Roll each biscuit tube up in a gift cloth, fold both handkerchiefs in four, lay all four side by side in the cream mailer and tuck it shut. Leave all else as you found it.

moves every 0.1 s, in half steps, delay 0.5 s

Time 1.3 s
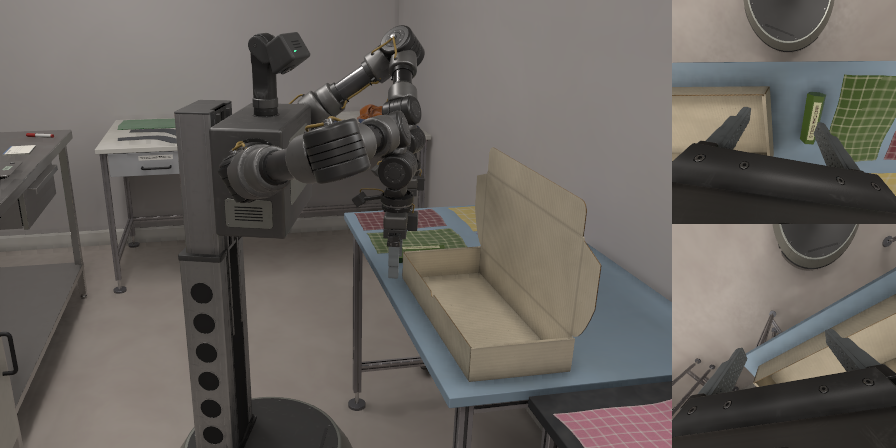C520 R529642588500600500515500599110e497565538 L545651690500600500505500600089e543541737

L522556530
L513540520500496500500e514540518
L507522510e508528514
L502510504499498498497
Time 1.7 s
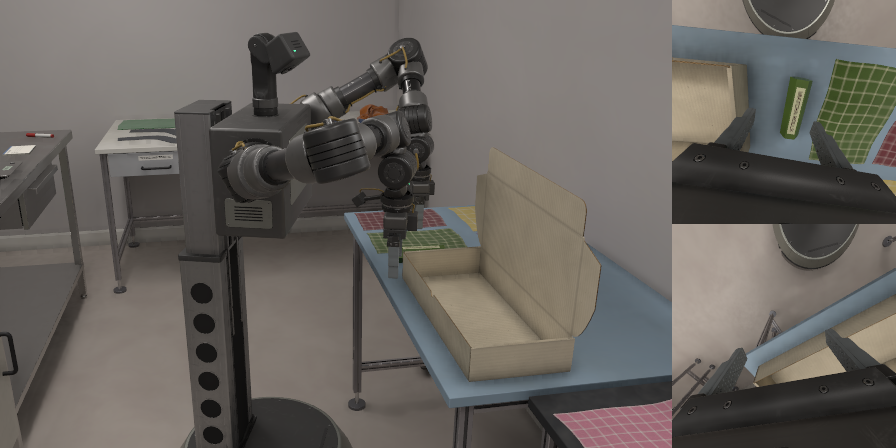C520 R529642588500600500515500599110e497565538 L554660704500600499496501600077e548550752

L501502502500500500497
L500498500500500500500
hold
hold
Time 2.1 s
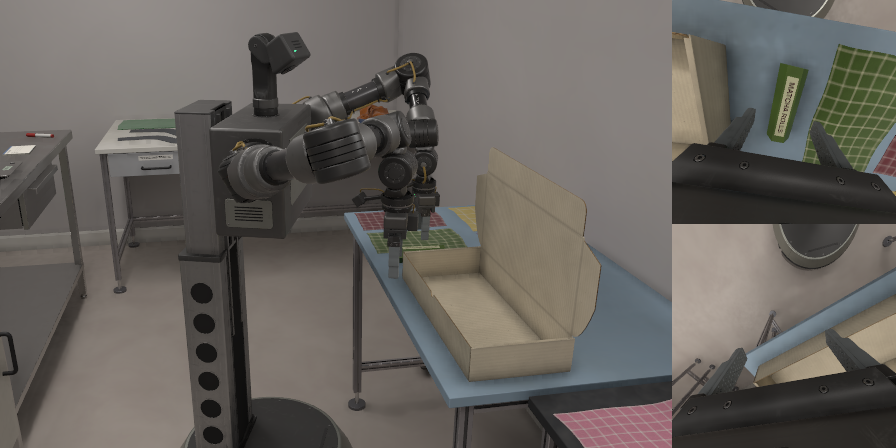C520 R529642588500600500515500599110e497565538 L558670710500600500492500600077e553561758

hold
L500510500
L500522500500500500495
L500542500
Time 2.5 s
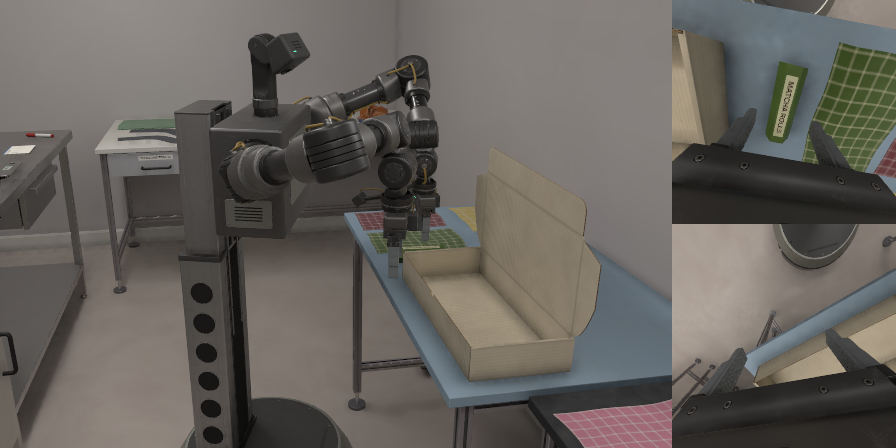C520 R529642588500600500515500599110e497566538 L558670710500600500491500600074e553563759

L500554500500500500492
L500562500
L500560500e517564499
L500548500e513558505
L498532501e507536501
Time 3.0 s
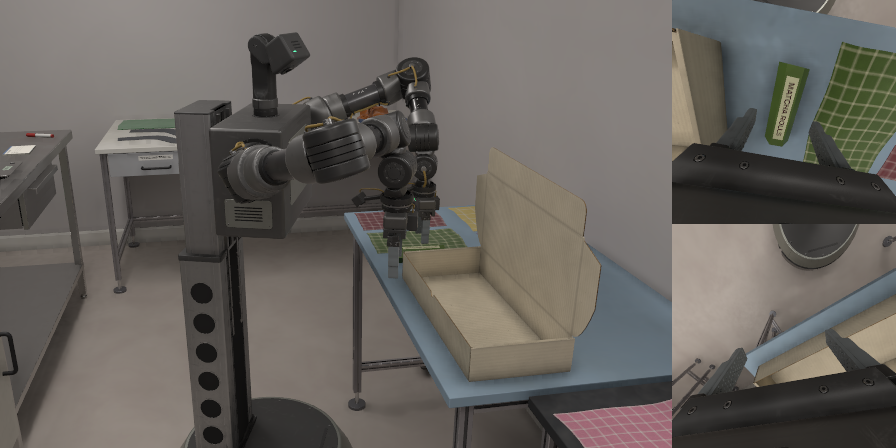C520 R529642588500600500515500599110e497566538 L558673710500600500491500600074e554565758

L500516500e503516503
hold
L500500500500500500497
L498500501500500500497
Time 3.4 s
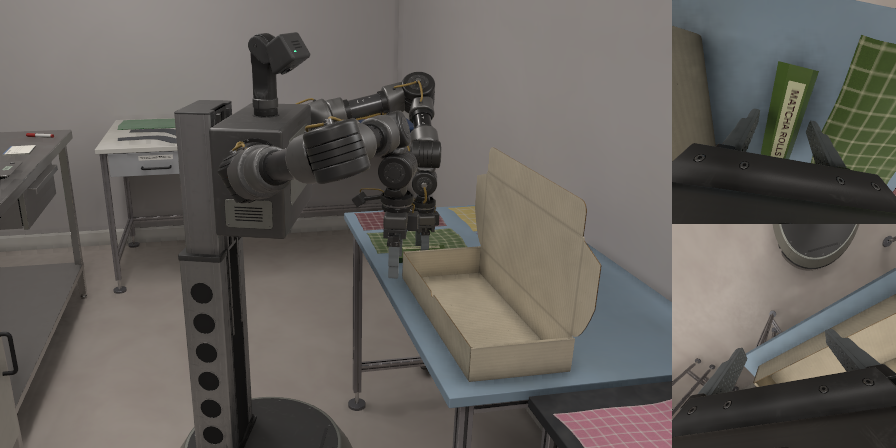C520 R529642588500600500515500599110e497565538 L558685710500600500491500600066e557575757

hold
hold
hold
L500498500500500500496
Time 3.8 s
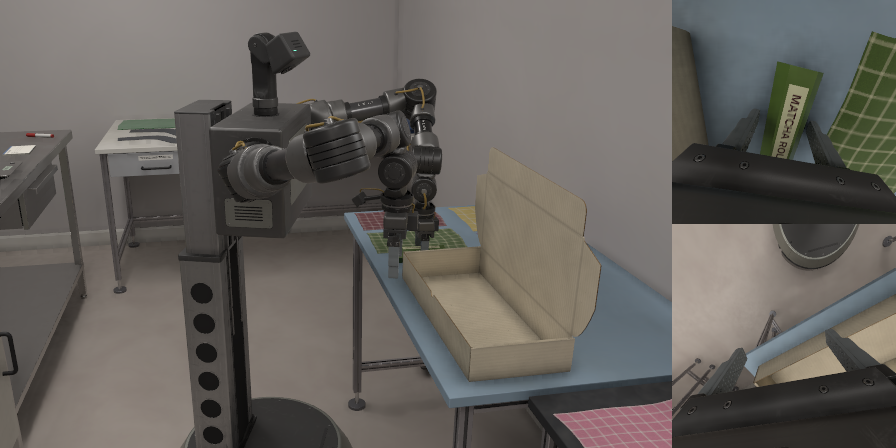C520 R529642588500600500515500599110e497565538 L558689710500600500491500600063e558580758

hold
L500500500500500500496
hold
L500500500500500500496
hold
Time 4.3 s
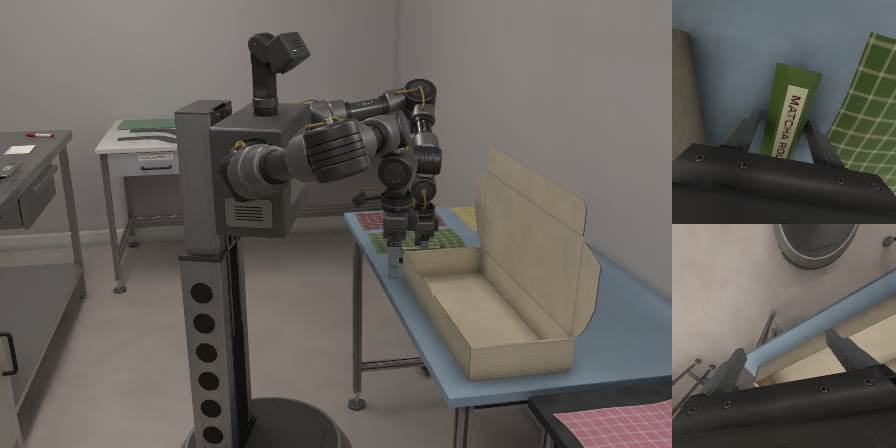C520 R529642588500600500515500599110e497565538 L558688710500600500491500600059e558580758

L500500500500500500496
hold
L500500500500500500496
hold
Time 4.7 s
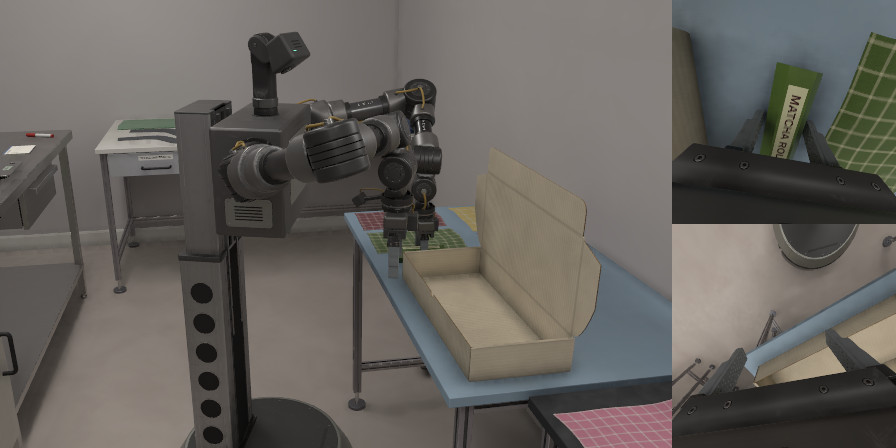C520 R529642588500600500515500599110e497565538 L558689710500600500491500600051e558580758

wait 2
L500486504500496500500
L500472509500490500500
L499458518500482500500
L498456525500474500500
L500468530500468500500
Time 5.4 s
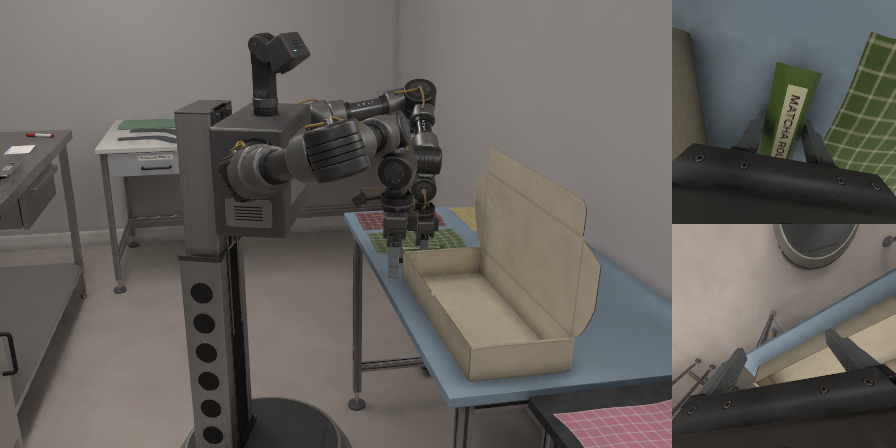C520 R529642588500600500515500599110e497565538 L558688710500600500491500600048e558580758

L503486532500464500500
L504496533500464500500
L505498533500464500500
L504498535502464499500e490518542
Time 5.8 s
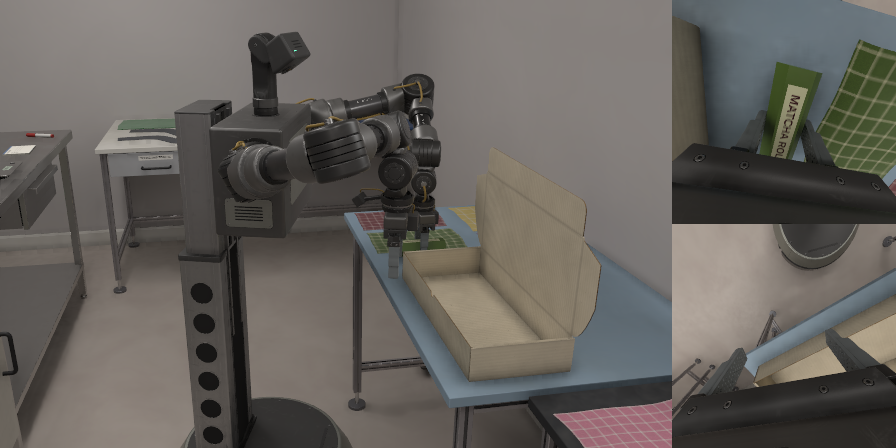C520 R529642588500600500515500599110e497565538 L558683712500600500482500598048e557577760

L504500533502464499500
L504500533500464500500
L505498533500464500500
L505498533500464500500
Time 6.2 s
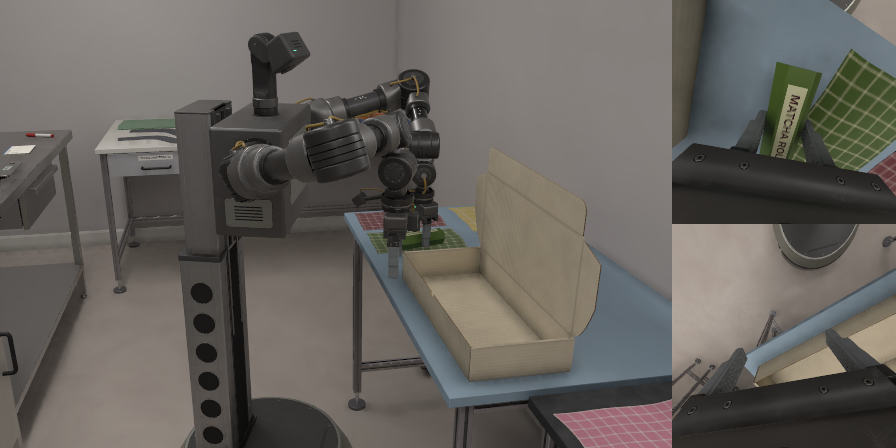C520 R529642588500600500515500599110e497565538 L559680719500600500459500591048e555574768

L504498533500464500500
L504500533500464500500
L504500533500464500500e485512535
L505498533500462500500e484522538
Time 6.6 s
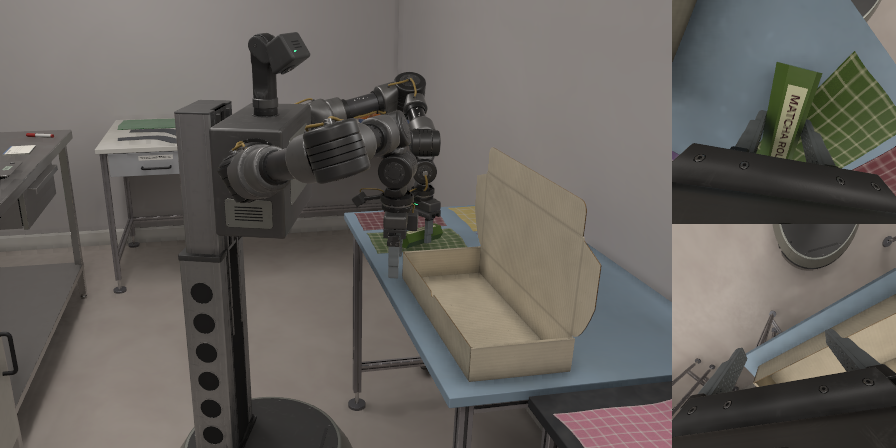C520 R529642588500600500515500599110e497565538 L560679726500600500435500576048e552577777

L505498533500462500500
L504500535500464500500
L504500533500464500500
L504498533500464500500
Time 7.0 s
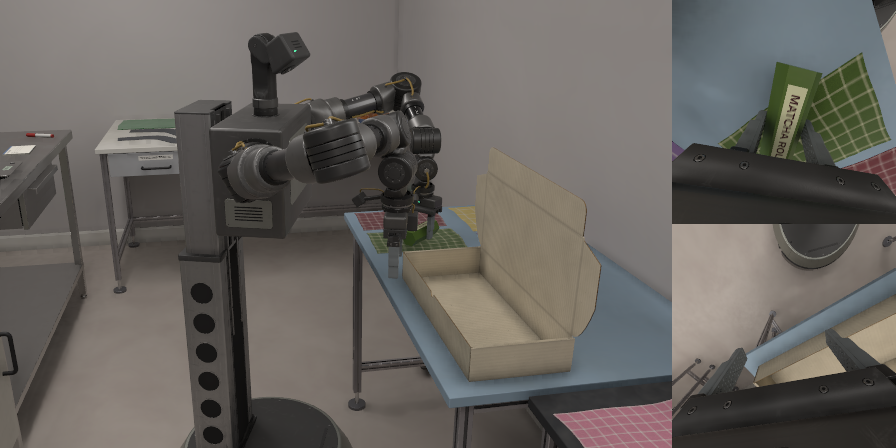C520 R529642588500600500515500599110e497565538 L561679733500600500418500557048e549579784

L504498533502464499500
L504498533502464499500
L504500533500464500500
L505502531500464500500
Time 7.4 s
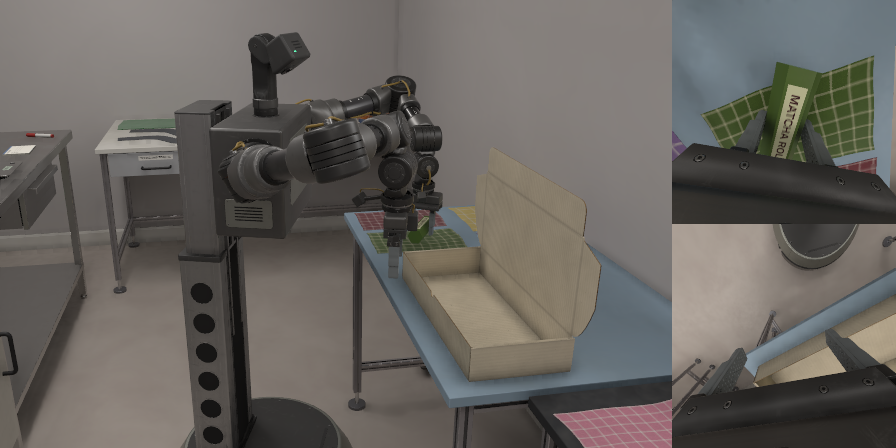C520 R529642588500600500515500599110e497566538 L562679740500600500406500533048e545581791

L504506529500466500500
L502514521500472500500
L501524513500476500500
L501526506500484500500
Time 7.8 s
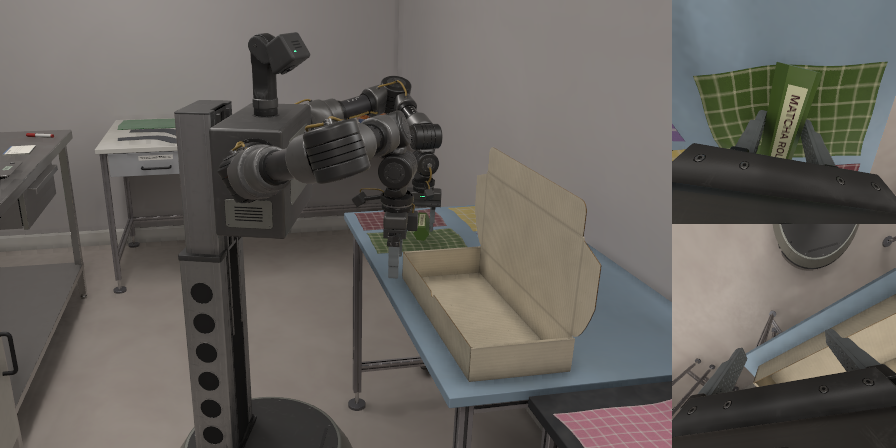C520 R529642588500600500515500599110e497566538 L563679746500600500401500512048e543582795

L501520502500490500500
L500510500
hold
hold
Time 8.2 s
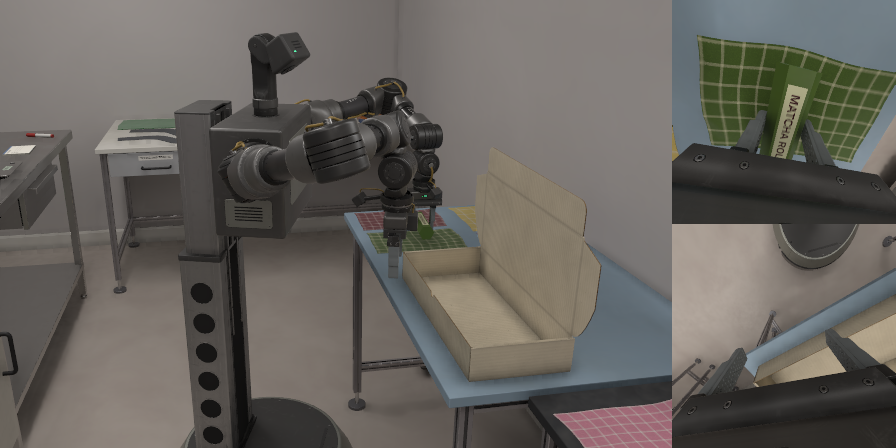C520 R529642589500600500515500599110e497566538 L563681751500600500401500489048e540584799

hold
L500502500
L500506500
L500510500
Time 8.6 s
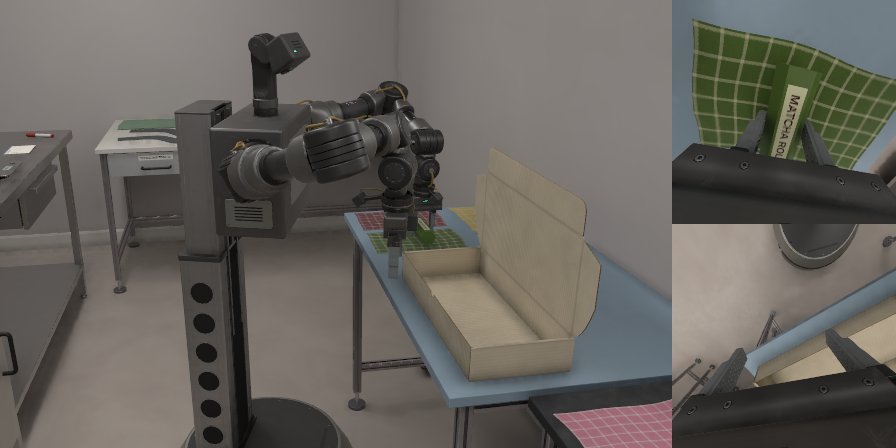C520 R529642588500600500515500599110e497565538 L564685751500600500401500483048e540587799

L500512500e503500497
L500510500
L500506500
L500504500
L500502500
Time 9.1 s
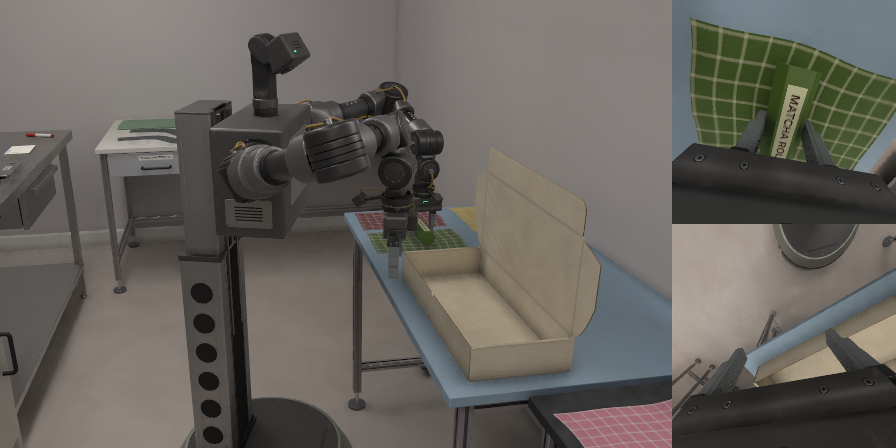C520 R529642588500600500515500599110e497565538 L564686751500600500401500483048e540587799

hold
hold
L500500500500498500518
hold
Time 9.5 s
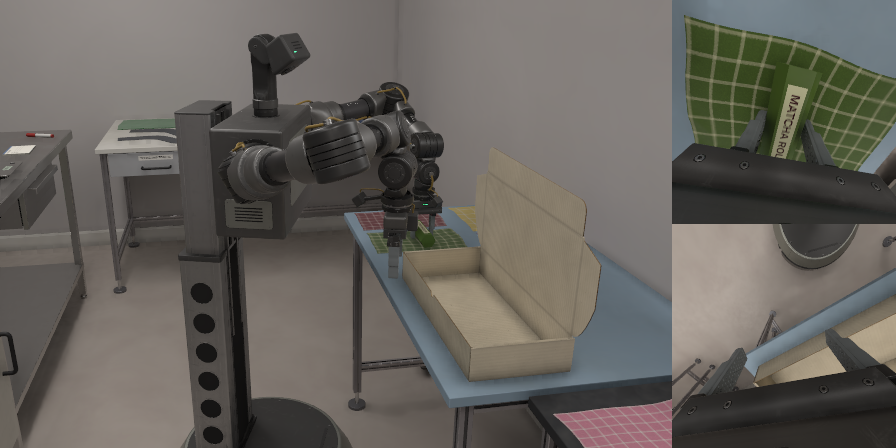C520 R529642588500600500515500599110e497566538 L564688751500600500401500483048e541588799

hold
hold
hold
hold
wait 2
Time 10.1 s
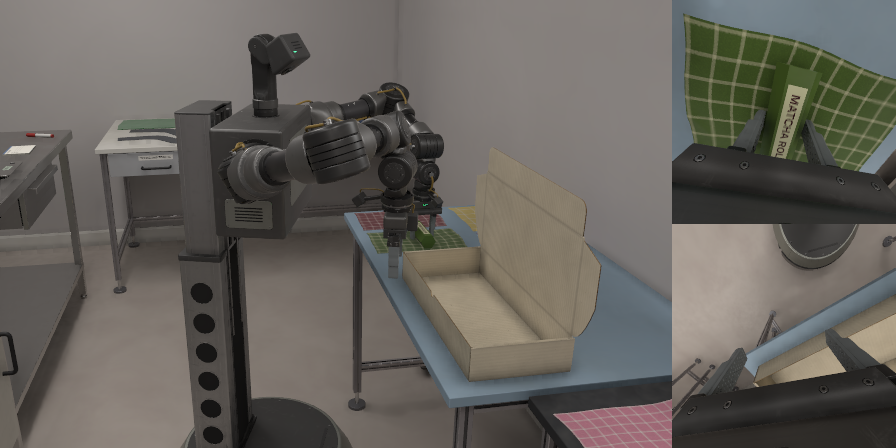C520 R529642588500600500515500599110e497566538 L564688751500600500402500482065e541588799

L500490500
L500478500
L499460498
L497448499
L499446498498494501500
L502456499496486502500
L504470498493478505500
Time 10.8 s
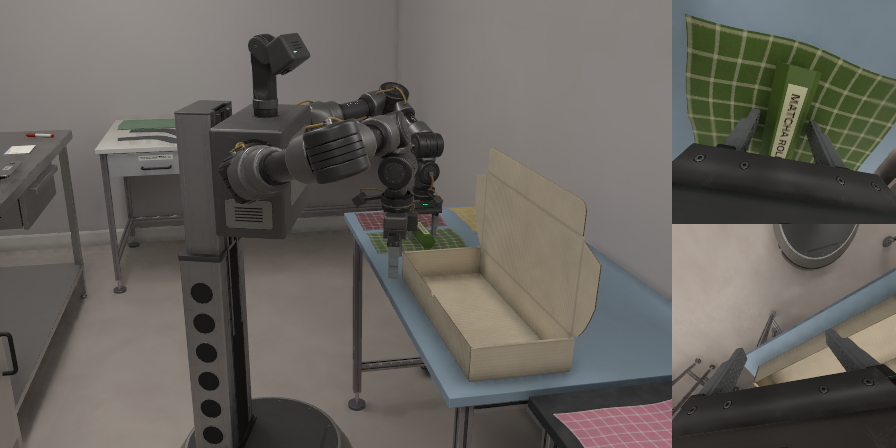C520 R529642588500600500515500599110e497566538 L564687751500600500402500482066e541588799

L506482498492472508500
L505490496492468508500
L505492496492466508500
L505490496490466507500
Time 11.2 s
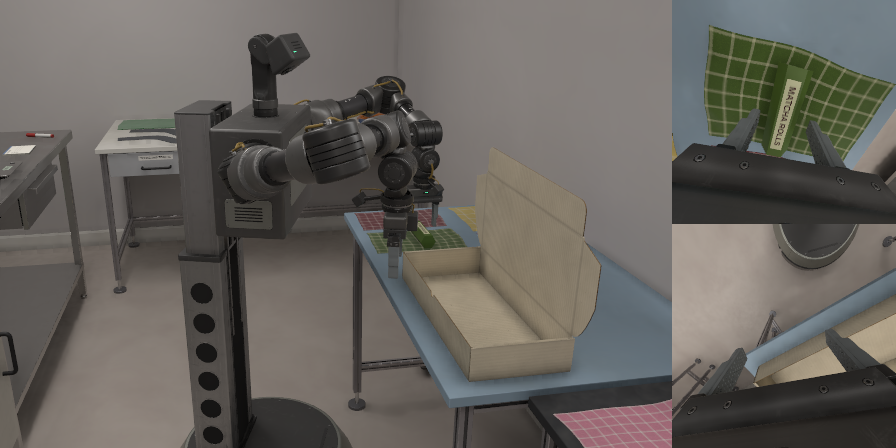C520 R529642588500600500515500599110e497566538 L564676751500600499402499478066e538582801

L507490497490468507500e489498514
L506490498492468506500
L507490495492466506500
L507490495490466507500
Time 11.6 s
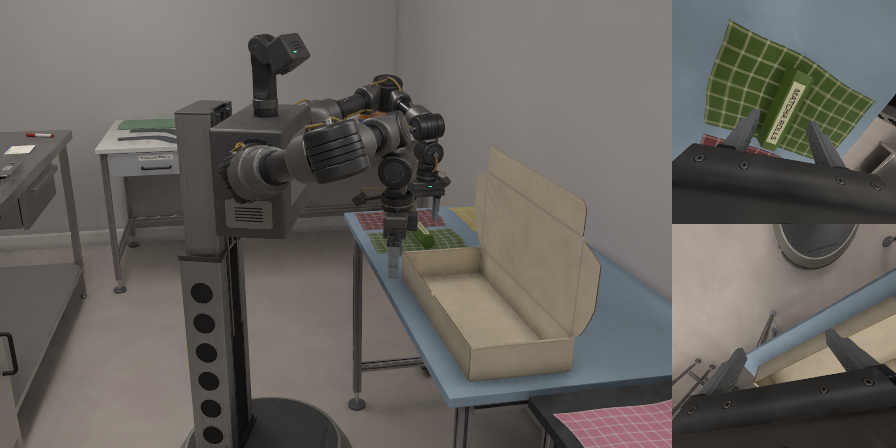C520 R529642588500600500515500599110e497566538 L565674750496600494408494461066e537581802

L507492497491466508503
L506492498491468508500
L507490495492468506500
L507490495492468506500
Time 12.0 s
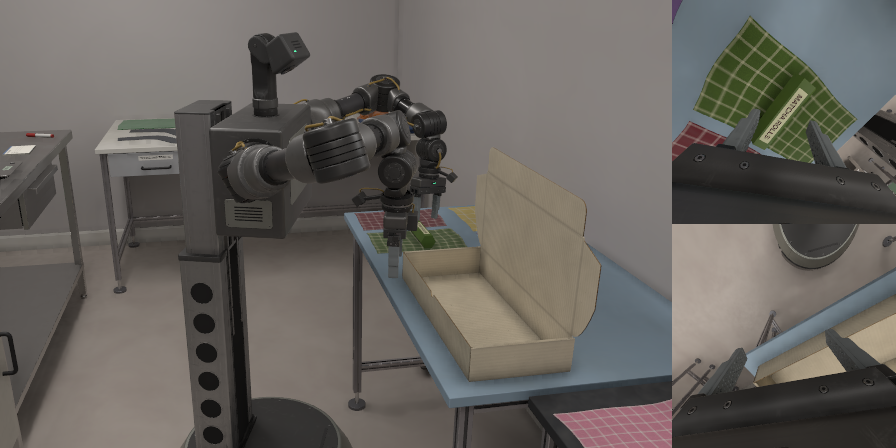C520 R529642588500600500515500599110e497566538 L566671750494599485422486439066e534582805

L507490495492466506500
L507490497490466507500
L507490497490466507500
L507490497490468507500
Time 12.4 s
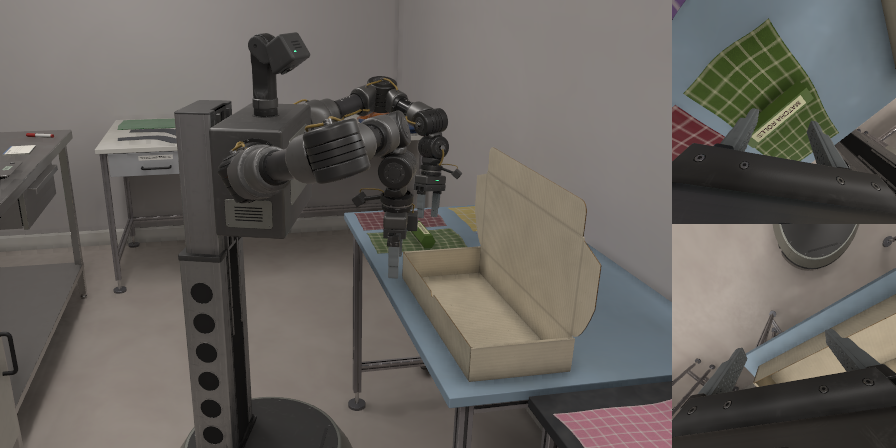C520 R529642588500600500515500599110e497566538 L567670749493597478437478425069e533583807

L509490496492466506500
L509490496492466506500
L509488496492468506500e487500510
L507488497490468507500e485500511
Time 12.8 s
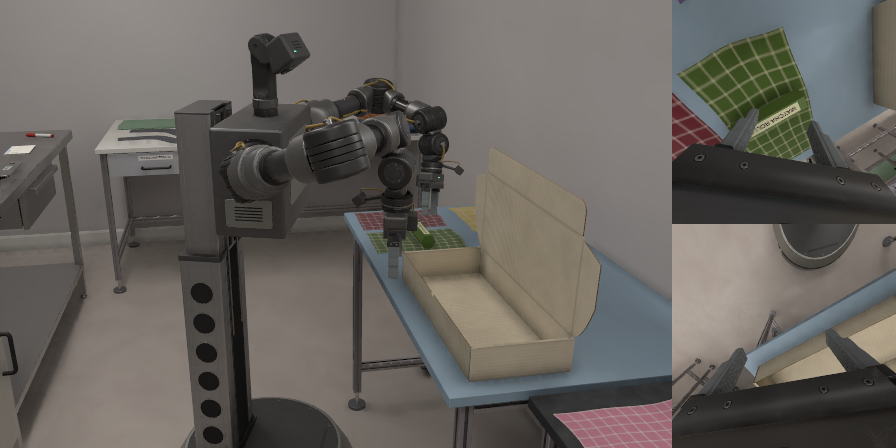C520 R529642588500600500515500599110e497566538 L569668748494595470457471414069e530585810

L507490497490466507500
L507490497490466507500
L510490498492466508500
L509490496492468508500
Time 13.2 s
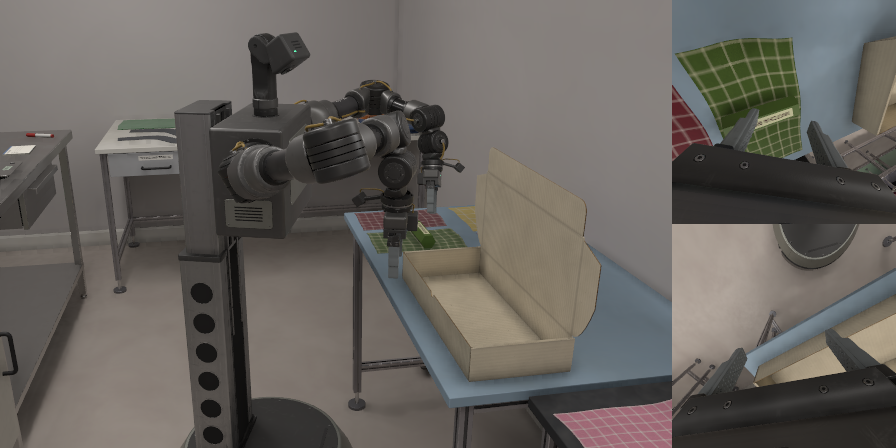C520 R529642588500600500515500599110e497566538 L570666747498593464480464409069e527586812

L509490496492472506500
L506494498493478503500
L502496499494484502500
hold
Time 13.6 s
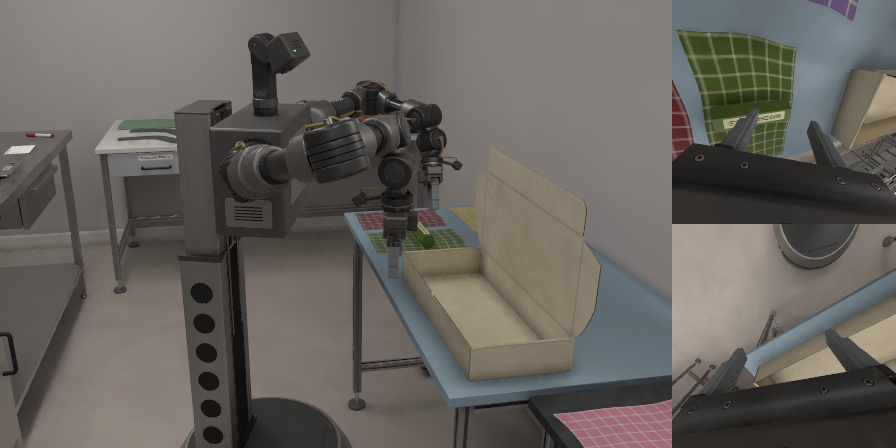C520 R529642588500600500515500599110e497565538 L572664747503591458503458410069e524587815

L502498499
hold
hold
hold
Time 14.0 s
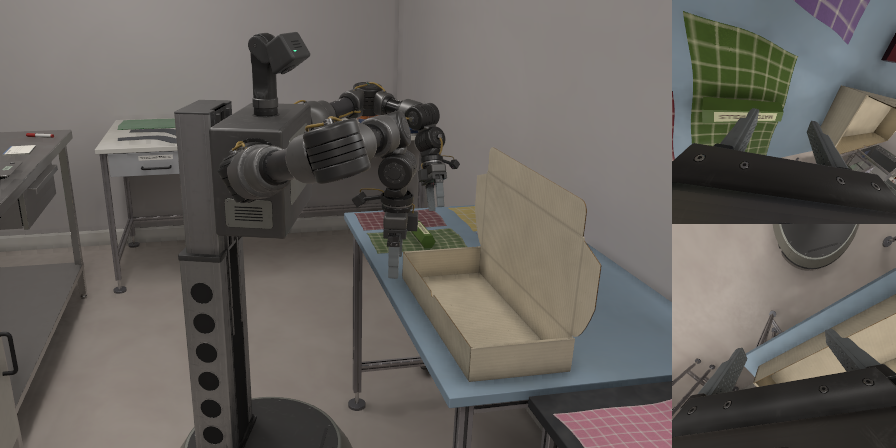C520 R529642588500600500515500599110e497565538 L574662746507589454521454414069e522588817

B504500500
B514500500
B528500500
B541500500
